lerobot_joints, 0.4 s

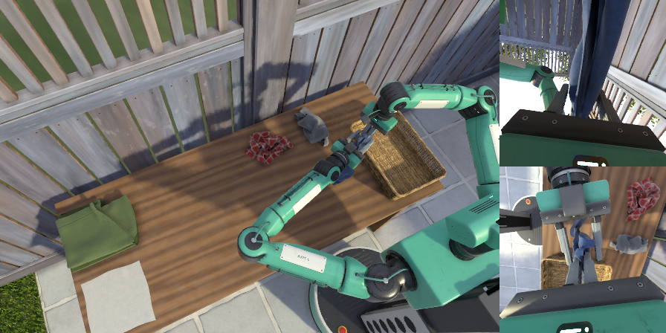R joints 108 20 -76 93 111 -100 -29, 526 4 1232, -1 14 -99, 95 30 4, 5. L joints 92 51 -92 124 121 1 150, 529 0 1195, 29 -96 -1, 96 29 -1, 50. Torso joints 638. Base. Camera 119 675 2326, 39 -19 -90, -43 -90 1
{"right_j1.pos": 107.9, "right_j2.pos": 19.7, "right_j3.pos": -76.4, "right_j4.pos": 93.1, "right_j5.pos": 110.6, "right_j6.pos": -100.0, "right_j7.pos": -28.8, "right_grip.pos": 5, "left_j1.pos": 92.2, "left_j2.pos": 50.6, "left_j3.pos": -92.1, "left_j4.pos": 124.1, "left_j5.pos": 120.6, "left_j6.pos": 0.7, "left_j7.pos": 150.4, "left_grip.pos": 46, "t1.pos": 637.6, "forward.pos": 0.0, "left.pos": 0.0, "turn_left.pos": 0.0}

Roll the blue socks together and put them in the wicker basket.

{"right_j1.pos": 107.5, "right_j2.pos": 20.6, "right_j3.pos": -76.3, "right_j4.pos": 93.5, "right_j5.pos": 110.4, "right_j6.pos": -100.2, "right_j7.pos": -29.5, "right_grip.pos": 4, "left_j1.pos": 92.1, "left_j2.pos": 50.7, "left_j3.pos": -92.1, "left_j4.pos": 124.1, "left_j5.pos": 120.6, "left_j6.pos": 0.6, "left_j7.pos": 150.4, "left_grip.pos": 46, "t1.pos": 637.7, "forward.pos": 0.0, "left.pos": 0.0, "turn_left.pos": 0.0}
